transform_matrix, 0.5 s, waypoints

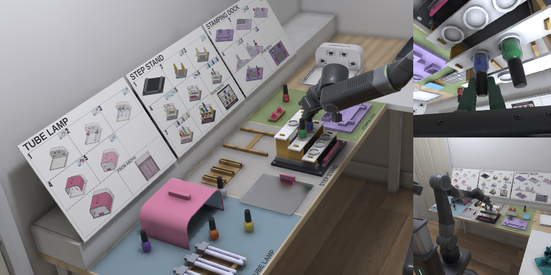R 526 -203 130, 49 -38 -78, 61 79 0, 16. Base. Camera -8 1401 1063, 43 -75 -50, -89 -43 -12
matrix: -0.624 0.607 0.492 0.526 0.474 0.795 -0.380 -0.203 -0.621 -0.004 -0.783 0.130; gripper: 0.016
base: 0.000 0.000 0.000

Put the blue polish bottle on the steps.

matrix: -0.625 0.607 0.491 0.526 0.474 0.794 -0.380 -0.203 -0.620 -0.005 -0.784 0.129; gripper: 0.026
